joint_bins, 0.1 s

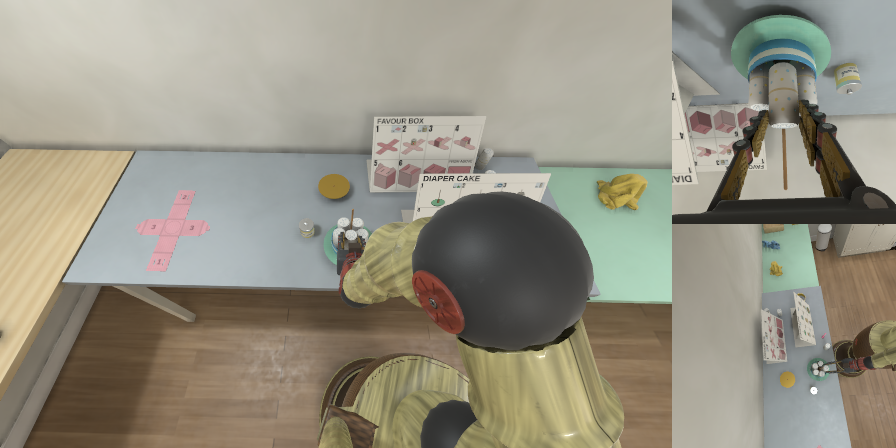R joints -49 -2 44 125 36 -40 -10, 437 304 1023, 73 25 -64, -33 95 0, 43. Torso joints 303. Base. Camera 39 217 1779, 50 17 -85, 33 -94 0

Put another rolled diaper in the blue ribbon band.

128 131 132 125 125 125 131 65 128 128 128 128
